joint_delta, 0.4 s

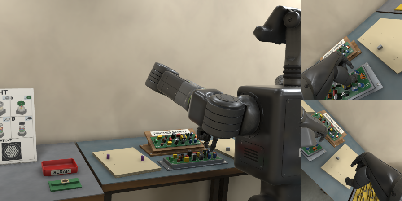R joints 90 70 -77 127 68 -70 46, 445 -242 944, 0 0 -100, 97 25 0, 24, tips 15 19 124, 15 74 125, 6 43 74, -10 40 66, -21 39 59. L joints 106 9 -113 107 54 -76 109, 473 -39 856, 5 0 -100, -100 -1 -5, 10, tips 15 -29 124, 15 -65 126, 6 -43 72, -10 -41 65, -21 -39 59. Torso joints 233. Camera -658 727 1301, 90 -38 -19, -38 -92 6

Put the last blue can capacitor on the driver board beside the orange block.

R499500499499499501500501t500501500i499500500m500500499r500500500l500500500 L523507518506529493483501t500500500i500500500m500500502r500500501l500500500
